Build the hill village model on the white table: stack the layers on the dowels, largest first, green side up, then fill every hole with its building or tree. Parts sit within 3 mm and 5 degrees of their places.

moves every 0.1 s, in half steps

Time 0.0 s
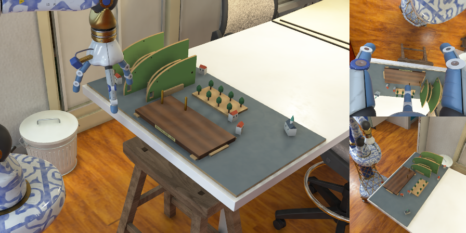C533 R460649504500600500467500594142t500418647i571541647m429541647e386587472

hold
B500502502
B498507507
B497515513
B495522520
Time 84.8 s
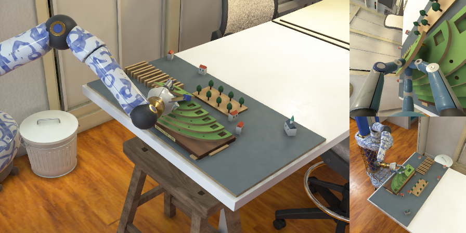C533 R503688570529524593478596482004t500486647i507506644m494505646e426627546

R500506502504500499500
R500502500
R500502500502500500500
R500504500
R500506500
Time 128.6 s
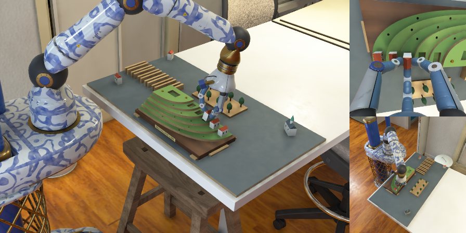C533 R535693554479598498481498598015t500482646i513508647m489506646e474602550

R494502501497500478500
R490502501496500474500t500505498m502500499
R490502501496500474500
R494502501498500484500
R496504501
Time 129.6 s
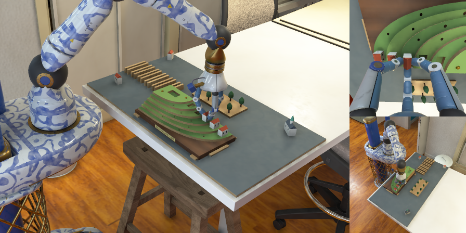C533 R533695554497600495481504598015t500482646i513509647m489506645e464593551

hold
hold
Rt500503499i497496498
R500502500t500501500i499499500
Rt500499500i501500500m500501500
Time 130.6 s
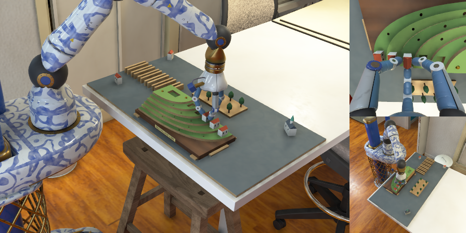C533 R533694554497600495481504598023t500477646i517511647m485508645e464593552

R491464506500496500500t500499500i505503500m496503500
R481450515500492500500t500501501i503501500m496503501
R461448535502480500500i501500500
R441454552502470500500i500499500
R429468563502466501500
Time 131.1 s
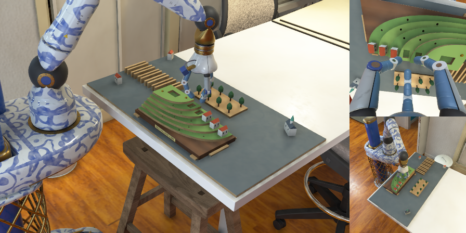C533 R524682562498600496465503593029t500477647i520512647m481511646e454586553

R424482567500464502500
R424492567502462501500m499501500
R424496565502462501500
R424498565502464501500
R424500567502464501500
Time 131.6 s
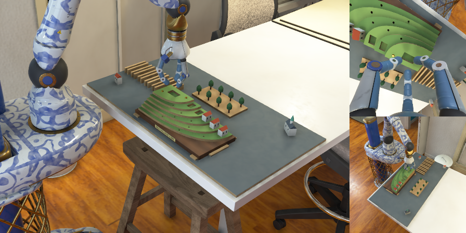C533 R503681580500600497435502576029t500477647i520512647m480511646e439580555

R424500567502462501500
R424500567503462503500
R424500567502464501500
R424500567502464501500
R422498565502464501500
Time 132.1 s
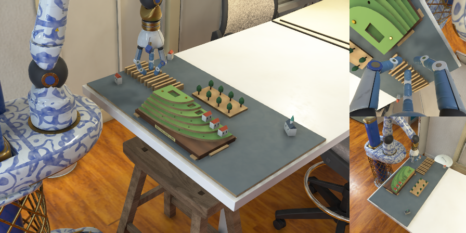C533 R483681599500600498413501550029t500477647i520512647m480512646e429577557

R424498567502462501500
R424502567502462501500
R424506567503464503500
R424514565503464503500
R427522564502464501500
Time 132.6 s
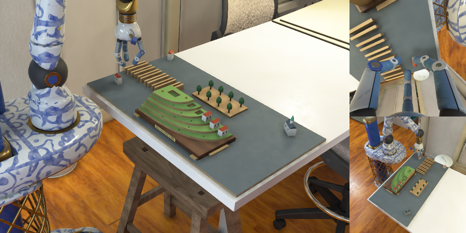C533 R463683617500600500402500518029t500477647i520512647m480512646e425577559

R438538555502468501500
R450550546502476501500
R470552528502486501500
R485544512502492501500
R494526501
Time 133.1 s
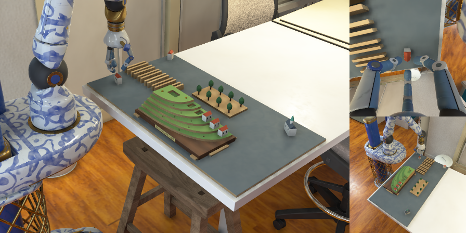C533 R454695625499600500400499501029t500477647i520512647m480512646e432580567

R500510500
hold
hold
hold
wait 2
R501514498500498498500t500497500i502501500m498501500
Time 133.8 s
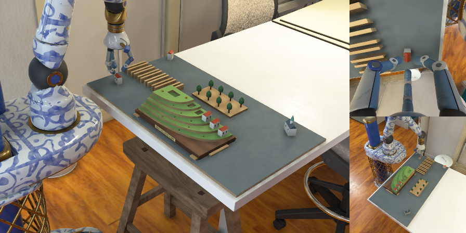C533 R454696625499600501400499501029t500477647i520512647m480512646e432580567

R503530497498498499500
R502534500498498500500
R500528500
R500516498
hold
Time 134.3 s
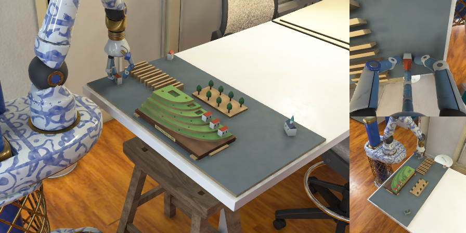C533 R454702625499600500400499500034t500475647i522513647m479513646e436582571

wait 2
Rt500506500i495497500m504498500
hold
Rt500506500m504498500
Rt500506500i495497500m504497500
Rt500506500i495497500m504497500
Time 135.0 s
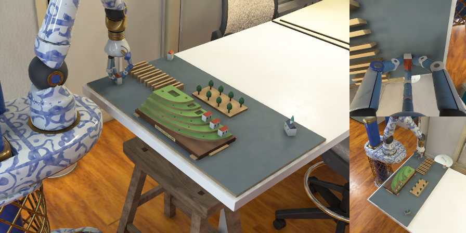C533 R454702625499600500400499500023t500481647i517510647m483510646e436582571

Rt500503500i495497500
Rt500500499i500499499m504498500
Rm504498500
Rt500506498i494496497m503499499
Rt500508497i491495496m504498497
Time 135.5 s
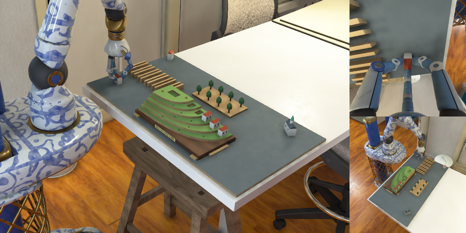C533 R454702625499600500400499500018t500482647i516509647m487508647e436582571

R503490497500502500500t500507498i491495497m502499498
R509470494500504500500i493495497m503498498
R522450482499512502500i494494497
R539438467497520503500
R557438455497528503500i494493497m504498498
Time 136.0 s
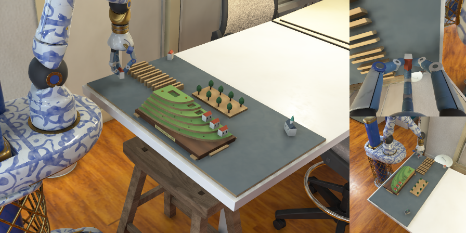C533 R459693621498600499400498508017t500484647i514510647m486508646e432579565

R567446446495534505500
R572460441493538506500
R574474440493538506500
R573486438493538506500
R573494438493538506500
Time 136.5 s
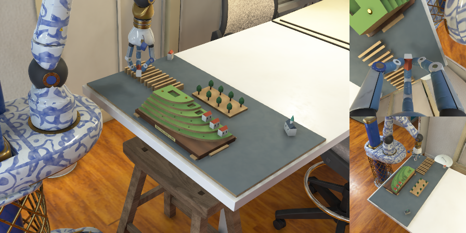C533 R477683605492600497409494541017t500484647i515510647m487508646e432578560

R574498440495538503500
R574500440495538503500
R573500438493538506500
R573500438493538506500
R573502438495538503500
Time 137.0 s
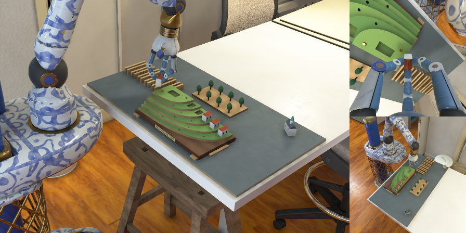C533 R496683588485599496429492570017t500484647i515510647m487508646e443582558

R571502439495538503500
R572502441495538503500
R574502440495538503500
R571504439493538506500
R571506439493536506500i493492496
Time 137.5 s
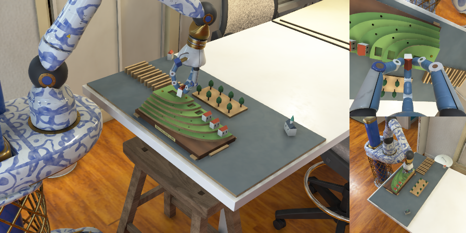C533 R515684572479598498459493591017t500484647i515510647m487508646e457588556

R566508444495534503500
R558510450496530501500
R542512462496522501500
R524518480498512500500
R512518491500506500500
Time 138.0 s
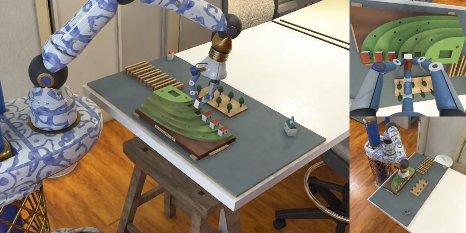C533 R528687561476597500481496598017t500484647i515509647m487508646e468596553

R503510497
R502504500
R500500500
hold
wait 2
Rm503499499
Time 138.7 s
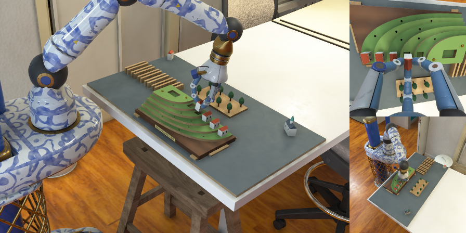C533 R529688560476597500482495598017t500484647i515509647m487508646e469597553

hold
hold
R498504499
R497510495502500500500
R497510497
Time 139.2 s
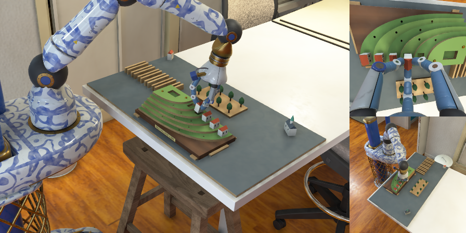C533 R528690559476597501482495598017t500484647i515509647m487508646e469597553

R500506498502500500500
R502504501
R504502501500500498500
R500500500499500488500
R494500500497500478500
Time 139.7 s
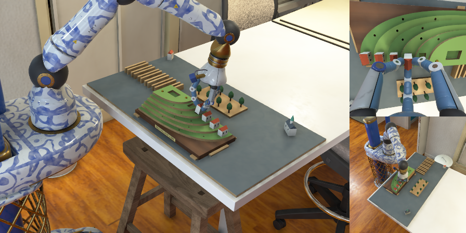C533 R528691560482598501482496598017t500484647i515509647m487508646e468596553

R490502501496500474500
R490504502498500476500
R492504500498500484500
R496502499
R498504500
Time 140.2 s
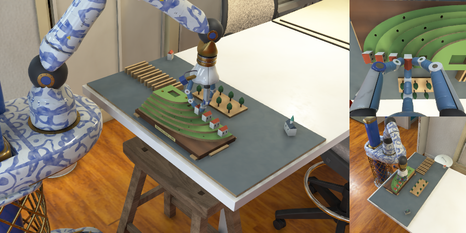C533 R527692560496600498482501598017t500484647i515509647m487508646e459590553

R500504500m502498499
hold
R500500500
hold
hold
R500502500t500503499i497496499m501499500
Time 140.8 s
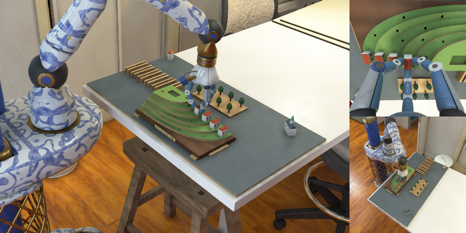C533 R527692560496600498482501598017t500484647i515509647m487508646e459590553

Rt500501500i499500500m501500500
Rt500499500i501500500m499500500
Rt500498500i501501500m498501500
Rt500498500i502501500m497501500
Rt500497500i503501500m497502500
R500492500t500495499i504502499m496503500
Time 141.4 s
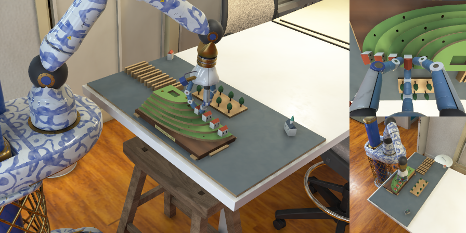C533 R527692560496600498482501598023t500481648i517511648m484509646e460590553

R499482502t500496499i503501499
R497462511500498500500
R494448526500496500500
R490448556500494500500m499500500
R484456583502490500500
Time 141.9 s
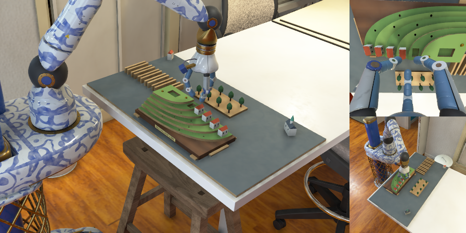C533 R526683566496600498479501598030t500477647i520512647m481511646e455587555

R478470600502488500500
R476484607502486500500
R479492611502486500500
R479498611500486500500
R476500609500486500500
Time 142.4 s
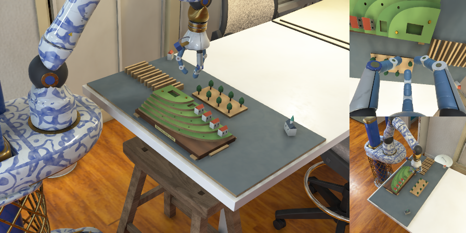C533 R520678594497600498467501594030t500477647i520512647m481511646e453587563

R476500609502486500500
R476500609504486499500
R476502609502486500500
R478502607502488500500
R478506609502488500500
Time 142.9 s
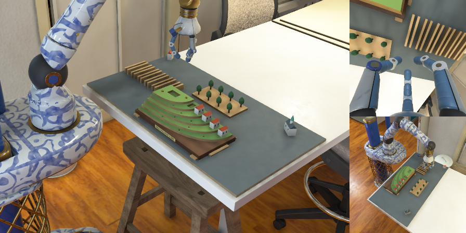C533 R515678623497600498456500590030t500477647i520512647m481511646e456593575

R478510607504486499500
R478516609503486497500
R478522607501486498500
R477528605502486500500
R479534602502488500500
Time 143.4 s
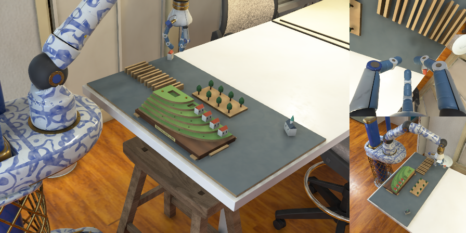C533 R509683652498600499445500583030t500477647i520512647m480511646e460605591

R478538600503488497500
R479540594503488497500
R482540583502490500500
R489536563502492500500
R492528543
